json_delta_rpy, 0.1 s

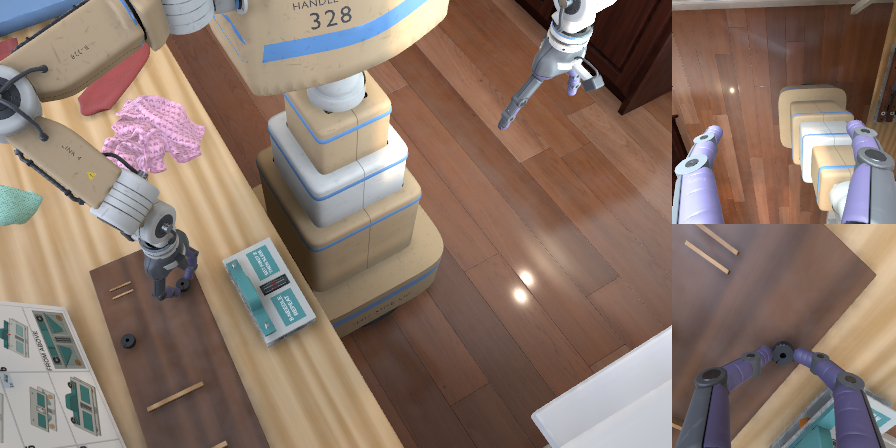R 236 -466 748, 0 0 -100, -50 87 0, 21, tips 0 -20 146, 0 17 146. L 357 200 972, 0 0 -100, 0 -100 0, 126, tips 0 75 146, 0 -74 147. Base. Camera 797 -446 1778, -44 24 -86, 50 87 -1

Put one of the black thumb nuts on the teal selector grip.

{"right": {"position": {"x": 0.0, "y": -0.5, "z": 4.3}, "grip": 0.04}}
